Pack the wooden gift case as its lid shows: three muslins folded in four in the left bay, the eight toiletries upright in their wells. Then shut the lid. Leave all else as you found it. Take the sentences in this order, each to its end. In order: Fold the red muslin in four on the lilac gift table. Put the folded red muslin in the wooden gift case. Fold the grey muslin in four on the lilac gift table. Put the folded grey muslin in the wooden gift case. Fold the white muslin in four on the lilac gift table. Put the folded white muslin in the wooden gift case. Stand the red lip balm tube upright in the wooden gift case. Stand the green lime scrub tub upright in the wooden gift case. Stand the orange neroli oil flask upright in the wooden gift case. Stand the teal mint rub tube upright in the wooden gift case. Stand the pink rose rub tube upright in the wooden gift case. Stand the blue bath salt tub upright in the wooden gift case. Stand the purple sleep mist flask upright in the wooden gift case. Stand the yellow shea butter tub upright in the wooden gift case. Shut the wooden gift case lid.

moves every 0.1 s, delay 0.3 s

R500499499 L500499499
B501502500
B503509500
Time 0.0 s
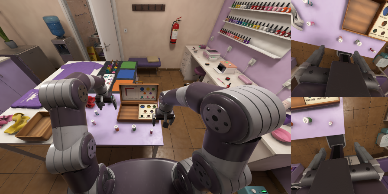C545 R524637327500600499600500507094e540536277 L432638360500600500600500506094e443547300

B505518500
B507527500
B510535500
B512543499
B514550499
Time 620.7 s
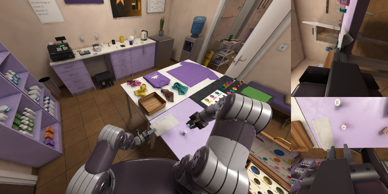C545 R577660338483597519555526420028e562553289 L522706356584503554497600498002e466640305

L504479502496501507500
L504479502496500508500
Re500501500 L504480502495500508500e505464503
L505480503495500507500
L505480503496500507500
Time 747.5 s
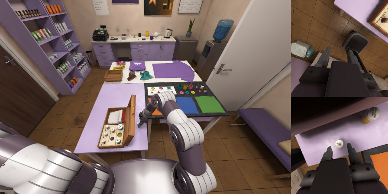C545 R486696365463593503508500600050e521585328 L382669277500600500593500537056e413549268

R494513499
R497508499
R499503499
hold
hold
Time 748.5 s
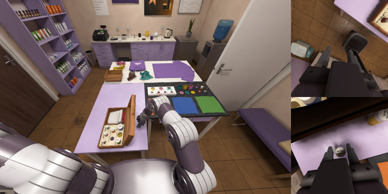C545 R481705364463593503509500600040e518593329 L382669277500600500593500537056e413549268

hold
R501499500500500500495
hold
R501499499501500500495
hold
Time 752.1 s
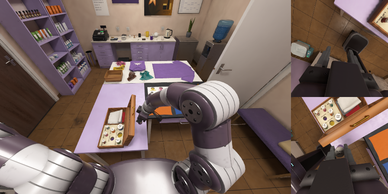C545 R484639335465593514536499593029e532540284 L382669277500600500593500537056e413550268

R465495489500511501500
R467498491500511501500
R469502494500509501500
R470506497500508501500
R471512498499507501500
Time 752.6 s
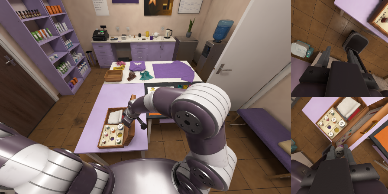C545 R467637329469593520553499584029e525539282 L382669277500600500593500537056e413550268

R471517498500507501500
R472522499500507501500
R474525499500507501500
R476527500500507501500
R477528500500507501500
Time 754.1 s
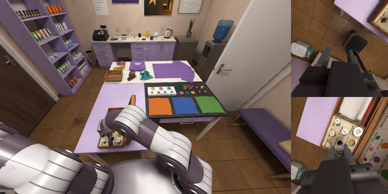C545 R430678332478593531581500559029e486573293 L383669277500600500593500537056e414549268

R500523501
R502515500
R502507500
hold
hold
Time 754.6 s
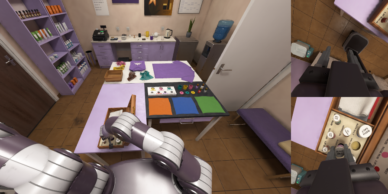C545 R429690332478593531582500557029e482584295 L383669277500600500593500537056e414549268

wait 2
R501500499
R501502499
R501503500
R501504500
R502504500
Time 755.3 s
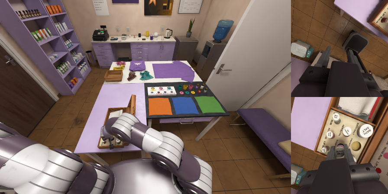C545 R429691332478593531582500558029e482585295 L383669277500600500593500537056e414550268

R502504499
R501503499
R501503499
R501504499
R501504499
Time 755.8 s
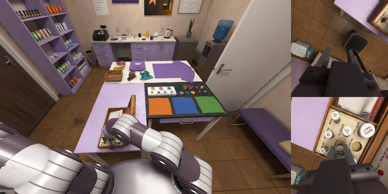C545 R429694333478593531582500557029e481587296 L383669277500600500593500537056e414550268

R501503500
R501503500
R501504499
R501504499
R501504499
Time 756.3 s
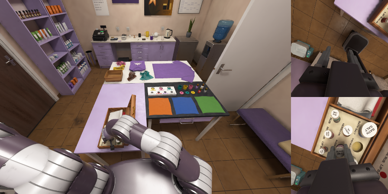C545 R429696333478593531582500558029e481589296 L383669277500600500593500537056e414550268

R501503500
R501503500
R501503499
R501504499
R501504499
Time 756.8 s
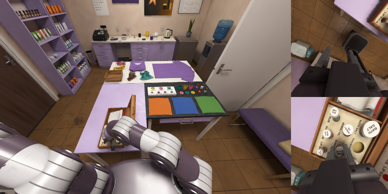C545 R429699333478593531582500557029e480592296 L383669277500600500593500537056e414549268

R502503499
hold
R501499499
hold
R501499500
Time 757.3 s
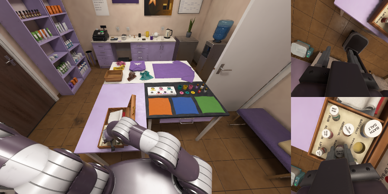C545 R429700333478592531582500558029e480593296 L382669277500600500593500537056e413550268

hold
hold
hold
R501499499500500500511
hold
hold
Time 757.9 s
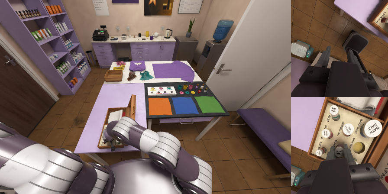C545 R429700333478593531582500557031e480593296 L383669277500600500593500537056e414549268

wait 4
R501497500
R501494500
R501490499
R501485499
R501480500
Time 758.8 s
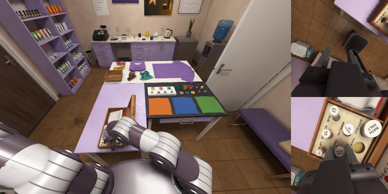C545 R429699333478593531582500557040e480592296 L383669277500600500593500537056e414550268

R502478499
R503474497501498500500
R506470495501496500504
R511464492500495500500
R516461490500495500503
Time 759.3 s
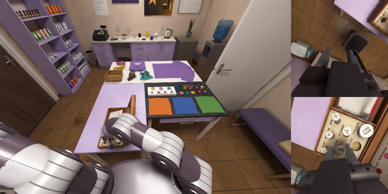C545 R429689332478592531581500558040e483583295 L383669277500600500593500537056e414550268

R519461490500495500500
R520462493500495500500
R521464497501494500500
R523466501501493500503
R527467503500493500500
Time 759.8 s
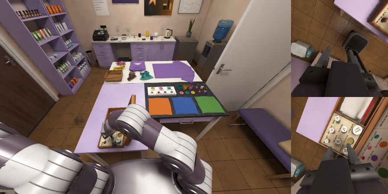C545 R437668328474592529575500566046e493564290 L382669277500600500593500537056e413550268

R531468504500493500500
R533470504500493500500
R535474504500493500500
R536480504500492500500
R535487505501492500504
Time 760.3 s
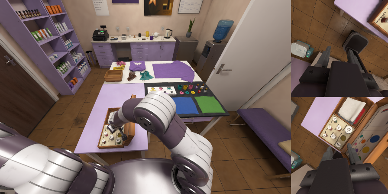C545 R452651329469591526565500576049e509548288 L382669277500600500593500537056e413550268

R534494507501492500500
R534498510501491500505
R534501515501491501500
R534503519501491501500
R534505523501491501500
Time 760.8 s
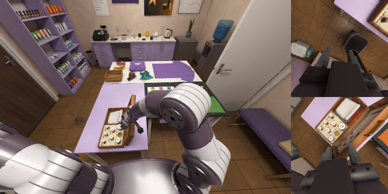C545 R472644333463590521551500586054e524542286 L382669277500600500593500537056e413550268

R533507526501491501503
R531510527501491501500
R528512526501493501500
R522510520501495501500
R514507512501496500500
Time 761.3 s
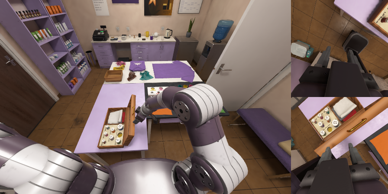C545 R488648347456589516535501594057e532547293 L382669277500600500593500537056e413550268

R507503504
hold
R501499499
hold
hold
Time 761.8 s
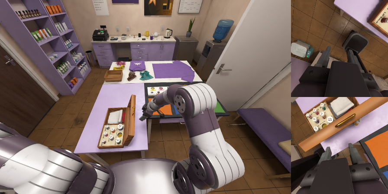C545 R493651351455588514531500595057e534550298 L382669277500600500593500537056e413550268

hold
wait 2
R503499499500501500500 B500500502
R505499499 B500500504
R506500499500501500500 B501500506
R508500499500502500500 B501500509
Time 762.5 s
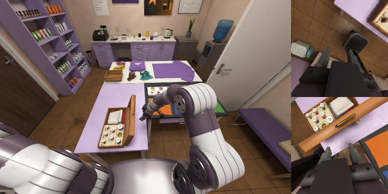C545 R493651351456588515531500595057e534550298 L382669277500600500593500537056e413550268

R509499499500503500500 B501500511
R510499498500503500500 B501500513
R512499497500503500500 B502500515
R514499497500503500500 B502499517
R515500498500503500500 B502499519
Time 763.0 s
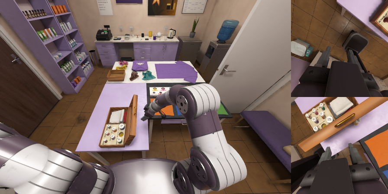C545 R497651351456588517535500594057e536550296 L382669277500600500593500537056e413550268

R516500497500504500500 B502500520
R517500496500505500500 B502500521
R516499496500504500500 B502500522
R517499495500504500500 B502500523
R518499496500505500500 B502500523
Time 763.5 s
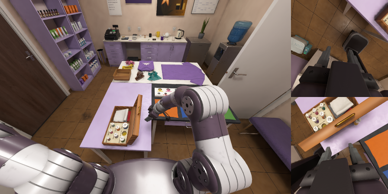C545 R506651350457588520543500590057e539549293 L382669277500600500593500537056e413550269

R518500495500505500500 B503499523
R517500495500505500500 B503499523
R517500495500504500500 B502500523
R516500495500504499500 B502500522
R515499494500504499500 B502500521
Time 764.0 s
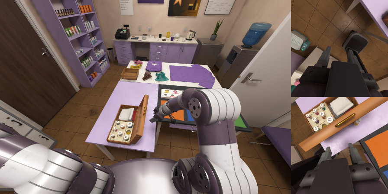C545 R514651348459588524550500587057e542548290 L382669277500600500593500537056e413550268

R514500494500504500500 B502500519
R514500495500504500500 B502500518
R513500495500503500500 B502499517
R511500496499503500500 B501499515
R510500496499503500500 B501500513
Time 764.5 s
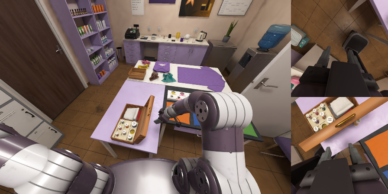C545 R522651345461588527556500583057e545547286 L382669277500600500593500537056e413550268

R508499496500502500500 B501500511
R506499497 B501500508
R504500498500501500500 B501500506
R503500499 B500500504
hold
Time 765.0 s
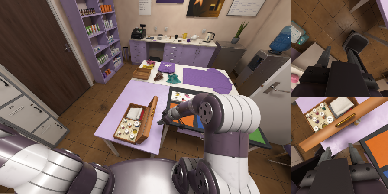C545 R526651343462588528560500580057e546546284 L382669277500600500593500537056e413550269

hold
hold
hold
R503504503500499501500
R507509506501498501500
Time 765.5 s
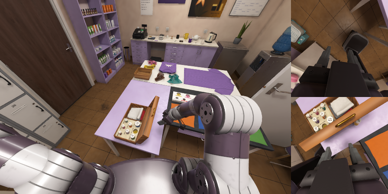C545 R527651343462588528560500580057e546546284 L382669277500600500593500537056e413550269

R511515512502497502500e508510523
R513521516502495503500e512514533
R513524520502494504500e514519535
R511524522503494504500e514523533
R510523522503494504500e513524530
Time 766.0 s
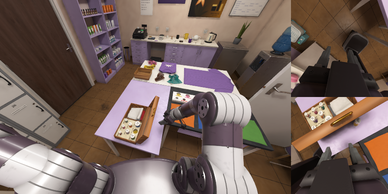C545 R531659349457586527555501584057e550552294 L382669277500600500593500537056e412550269

R509523522503495504500e513527527 Le501501499
R507522522503495504500
R505521522503494504500
R504520523503494503500
R504519524503495503500
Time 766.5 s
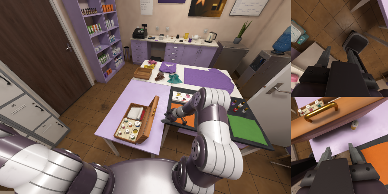C545 R535671362447581526545501589057e557564310 L382668277500600500593500537056e413549268

R502519524502496503500
R498518525502497503500
R494517526502497502500
R491517527502497502500
R487516527502497503500
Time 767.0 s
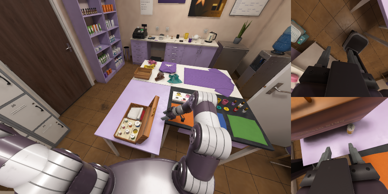C545 R535682375440577523536501593057e561580322 L382668277500600500593500537056e413549268

R485515527502497503500
R484514527502497502500
R483512526501497502500
R487509519501498502500
R491505512
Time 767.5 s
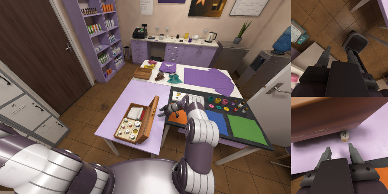C545 R527691390435573520530501595057e558596332 L382668277500600500593500537056e413549268

R496501506501500501500
hold
R500499500501500500500
hold
hold
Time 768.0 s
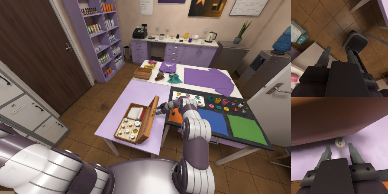C545 R524693395433572519528501596057e556603335 L382668277500600500593500537056e413549268

hold
R500500499
R498501500
R497502500
R497503500
R497503500
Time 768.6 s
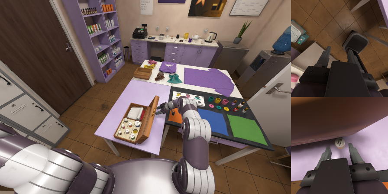C545 R523693395433572519528500596057e556604335 L382668277500600500593500537056e413549268

R497503500
R497503501
R496503501
R496503500
R497503500
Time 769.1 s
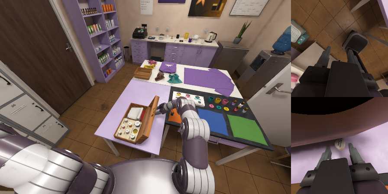C545 R521696396433572519528500596057e555606336 L382668277500600500593500537056e413549268

R497503500
R496502500
R496503500
R497503500
R497503500
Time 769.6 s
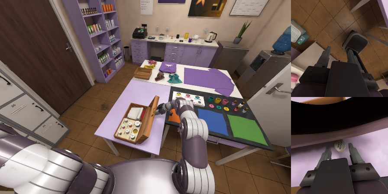C545 R519698396433572519528500596057e553608336 L382668277500600500593500537056e413549268

R497503501
R497503501
R497503500
R497503500
R496503500
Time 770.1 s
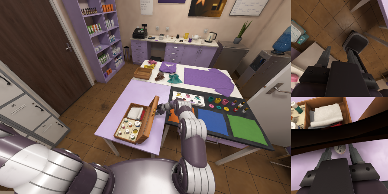C545 R517700397433572519528500596057e552610337 L382668277500600500593500537056e413549268

R496503500
R497502500
R498502500
R499501500
R500500500
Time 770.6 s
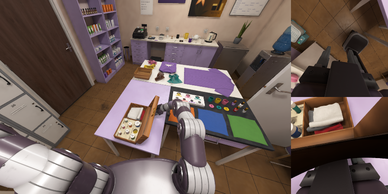C545 R515702398433572519528500596057e551612337 L382668277500600500593500537056e413549268

hold
hold
R501499499500500500493
hold
R500499499500500500493
hold
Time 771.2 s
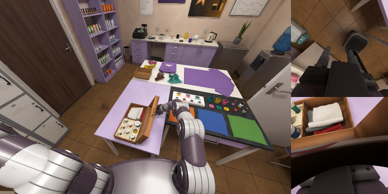C545 R514702398433572519528500596051e551613337 L382668277500600500593500537056e413549268

R501499499500500500493
R501499499
R501499499500500500493
hold
R500499499501500500493
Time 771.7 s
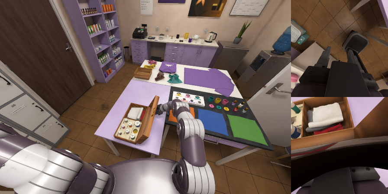C545 R514702398433572519528500596039e551613337 L382668277500600500593500537056e413549268

R500499499501500500504
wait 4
R504499499
R507498498
R512495497
R516492496499500500500
